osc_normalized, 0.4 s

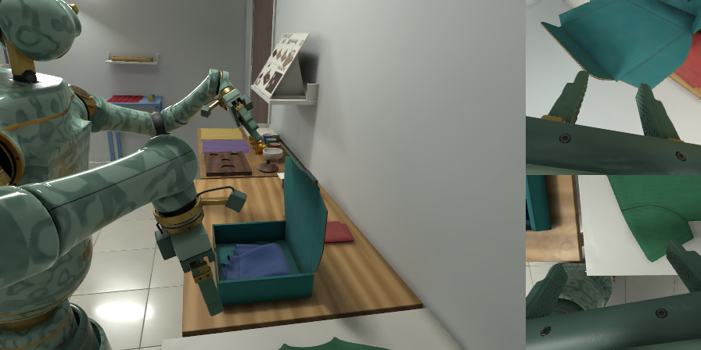R 427 -282 200, 25 5 -97, 21 -98 0, 110. L 576 183 326, 46 -71 -53, 27 68 -68, 54. Base. Camera 424 -746 572, 18 91 -37, 98 -17 4

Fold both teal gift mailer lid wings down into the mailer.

[0.000, 0.000, 0.000, 0.000, 0.000, 0.000, -1.00, 0.088, 0.039, 0.002, 0.258, -0.103, -0.220, 0.02, 0.000, 0.000, 0.000]
